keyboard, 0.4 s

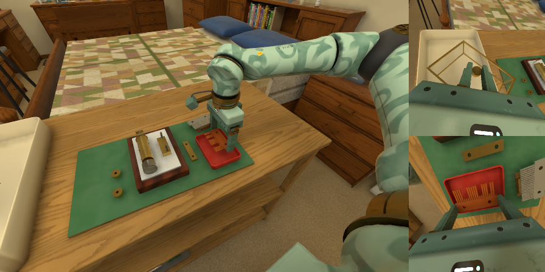R 52 357 353, 0 100 -1, -43 1 90, 89. L -522 232 156, -7 57 82, 100 0 8, 21. Base. Head -31 45. Camera 1225, 0 71 71, 100 0 0

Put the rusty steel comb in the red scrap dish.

R> d1 f14 w2 x9 L> x21
